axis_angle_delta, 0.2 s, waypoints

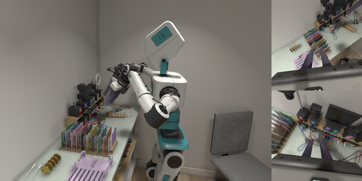R 510 -253 269, 51 5 -86, 9 -100 0, 30. L 408 213 370, 47 -33 -82, -57 -82 0, 30. Base. Camera 255 1263 767, 0 -96 -29, -100 -2 5

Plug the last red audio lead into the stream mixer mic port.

right position: -0.7 -1.6 -0.6; rotation: -0.04 0.41 -0.91 7.7
left position: 0.0 0.0 0.0
